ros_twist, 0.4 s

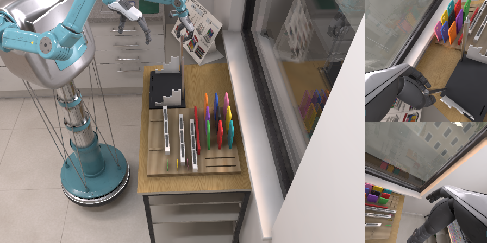R 539 -73 751, 0 0 -100, 100 0 0, 96, tips 15 -12 123, 21 106 124, 4 106 125. L 399 558 306, -39 -8 -92, -90 -18 40, 21, tips 15 -29 125, 21 -65 125, 4 -65 125. Base. Camera 1171 -928 1466, -31 59 -75, 89 46 0

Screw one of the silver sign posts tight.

right_twist: {linear: {x: 0.000, y: 0.000, z: 0.000}, angular: {x: 0.00, y: 0.00, z: 0.00}}
right_gripper: {position: 0.096}
right_thumb: {thumb_x: 0.000, thumb_y: 0.000, thumb_z: 0.000}
right_index: {index_x: 0.000, index_y: 0.000, index_z: 0.000}
right_middle: {middle_x: 0.000, middle_y: 0.000, middle_z: 0.000}
left_twist: {linear: {x: -0.004, y: 0.006, z: 0.001}, angular: {x: -0.01, y: 0.01, z: 1.95}}
left_gripper: {position: 0.021}
left_thumb: {thumb_x: 0.000, thumb_y: 0.000, thumb_z: 0.000}
left_index: {index_x: 0.000, index_y: 0.000, index_z: 0.000}
left_middle: {middle_x: 0.000, middle_y: 0.000, middle_z: 0.000}
cmd_vel: {linear: {x: 0.000, y: 0.000}, angular: {z: 0.000}}
